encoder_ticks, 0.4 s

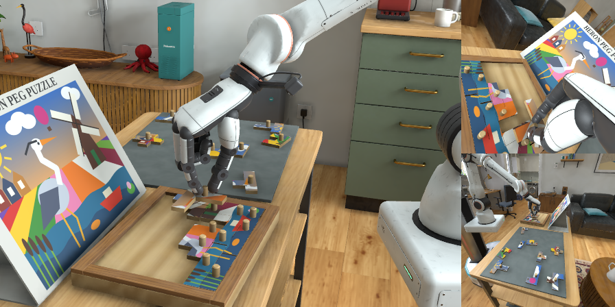R joints 8 -5 129 28 31 -63, 549 6 854, 0 -1 -100, 95 31 0, 0, tips 22 52 177, 23 81 179, 9 62 96, -14 59 85, -30 57 77. Torso joints 364. Base. Camera 555 983 1301, -5 -93 -37, -100 4 3
2143,1992,3511,2368,2400,1331,0,22,52,177,23,81,179,9,62,96,-14,59,85,-30,57,77,364,0,0,2048

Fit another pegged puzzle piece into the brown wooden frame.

2088,2006,3530,2404,2344,1359,0,22,56,175,24,76,177,9,62,96,-15,59,85,-30,57,78,364,0,0,2048
